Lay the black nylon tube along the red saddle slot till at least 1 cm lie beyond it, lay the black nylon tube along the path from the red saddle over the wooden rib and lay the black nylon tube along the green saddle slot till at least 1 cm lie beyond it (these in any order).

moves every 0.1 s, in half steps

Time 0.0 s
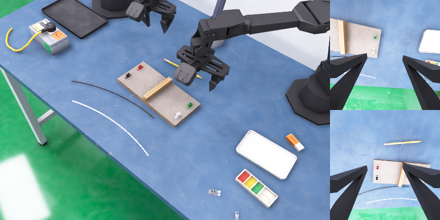C553 R496687475499600501582501443066 L531687414501600500581499442066

R501486498496500498495 L498484499500500504495
R487482494493506497500 L488484501499494506500
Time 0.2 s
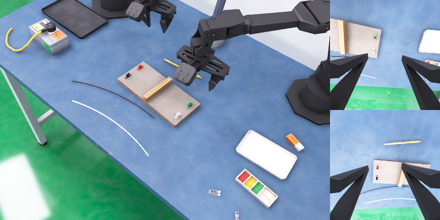C553 R496687475499600501582501443061 L531687414501600500581499442061

R467478489488514497494 L474486503500484509493
R440482483486526498500 L455492508501470512500
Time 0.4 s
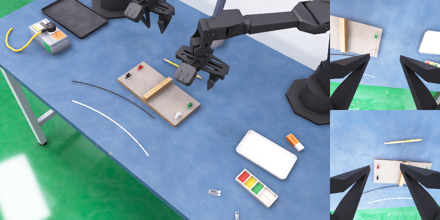C553 R494688474499600500580501440055 L530687413500600500584500446056

R416486477482536496495 L440504510500458513495
R394496471480546495500 L427512510500446515500
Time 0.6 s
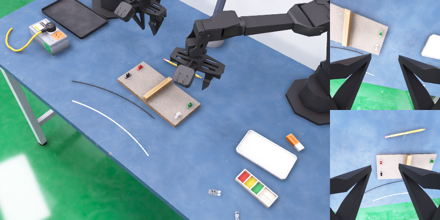C553 R488688472500600497573498432050 L526689414498600500591502458051

R375506466478554496495 L416516510499436517495
R361520462478562496500 L410522509499428517500
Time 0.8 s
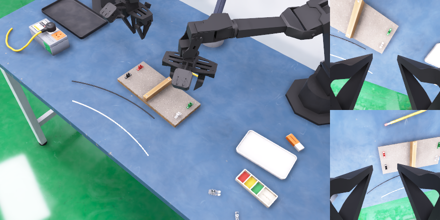C553 R478691469500600493562495422045 L520691414495600499597505476046

R354534459479566497495 L405526509501422518495
R352542458479568497500 L405532511500420520500
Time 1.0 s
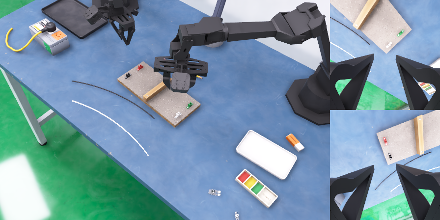C553 R466695466499599489546491412040 L513695415492600498600508499041

R349542459479568497500 L405536511500418520495
R351546460479568497500 L410542509500420520500
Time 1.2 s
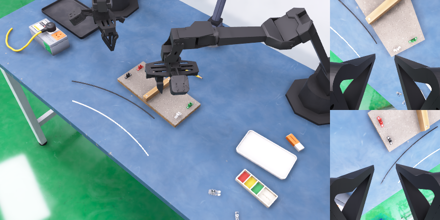C553 R455698462497599484528485405040 L506699416489599495596512524036

R354552459481566498500 L417548508500422520495
R366558462481562498500 L427550506500426520500
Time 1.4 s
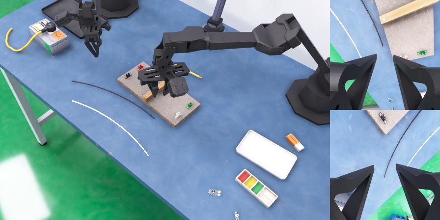C553 R443703459495598480509481402040 L500704416486599493588515545031

R382564465483556499500 L438550505501432518500
R408568471485546500500 L454548505500446515500
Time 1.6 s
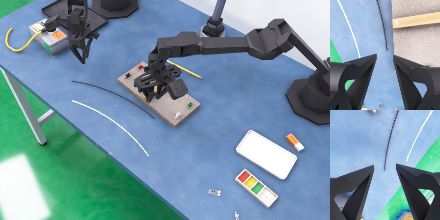C553 R434708456492597477493477403040 L496710416485598490576518562031

R431568477489532499500 L470546504498464510500
R457558484493518501500 L481536502499480506500
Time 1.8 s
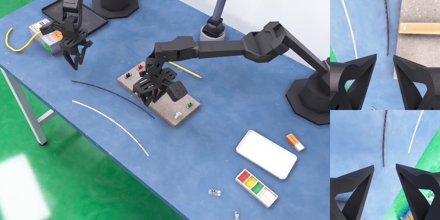C553 R428714455490597476485475405040 L494715417485598488569519569031

R473548487 L488524501
R485530491 L491510500
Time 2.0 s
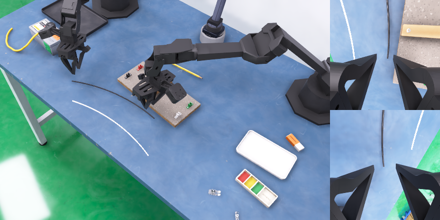C553 R427719454489596476483474405040 L493717417484598488568520571031

R493516492
hold
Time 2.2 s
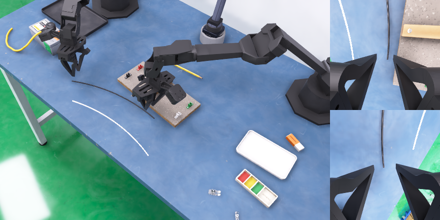C553 R426720454489596476483474405040 L493719417485598488568519571031

hold
R497496497497500501494 L496490498498500504493
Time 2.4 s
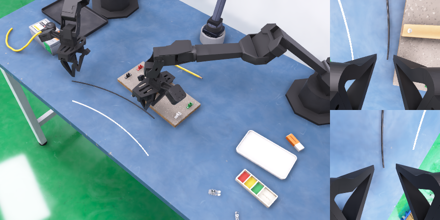C553 R426720454489596475483474405040 L493719417485598488568519571031

R496496489 L495496496498498504500
R497500483496500500488 L495506491498498504487
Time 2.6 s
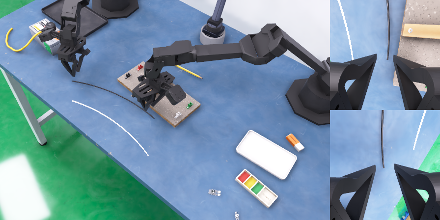C553 R426721454489596476483474405030 L493719417484598488568520571031

R495510478 L495516491501498503500
R496516476494500499494 L496528489
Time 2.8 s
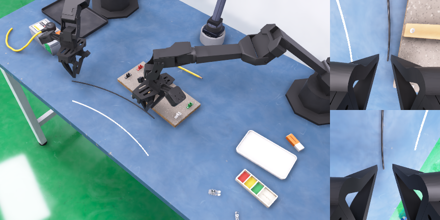C553 R426723453489596476483474405023 L493721416484598488568520571018

R495522478496500498500 L496532489502498501500
R495524482 L498532490
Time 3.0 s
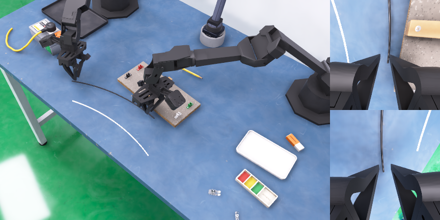C553 R426726452490597476483475405022 L493725416485598488567519571018

R496522489498500499500 L498526495
R497518497498500499500 L497518497499498502500
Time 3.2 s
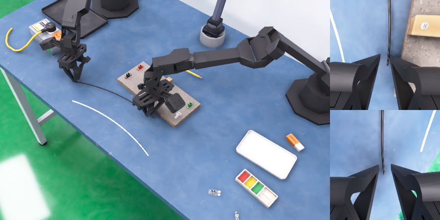C553 R426728452490597477483475405022 L493728415485598488567519571018

hold
R498504499
